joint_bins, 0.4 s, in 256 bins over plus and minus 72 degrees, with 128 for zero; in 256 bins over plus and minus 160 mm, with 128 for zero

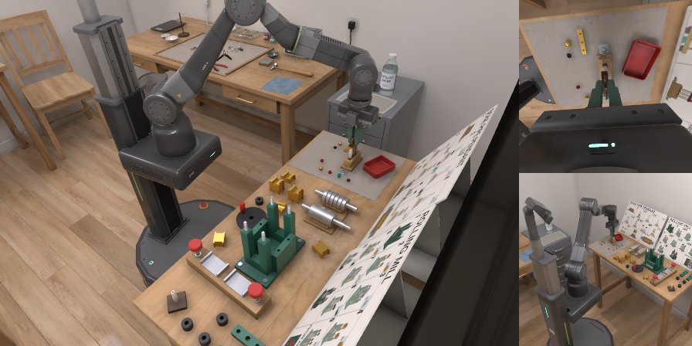R joints -22 52 59 0 69 -59, 666 176 97, 0 0 -100, 99 -16 0, 10. Torso joints 413. Base. Camera 900 -751 753, -42 64 -64, 87 49 -7

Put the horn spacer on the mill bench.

128 125 125 128 134 128 0 128 128 128 128
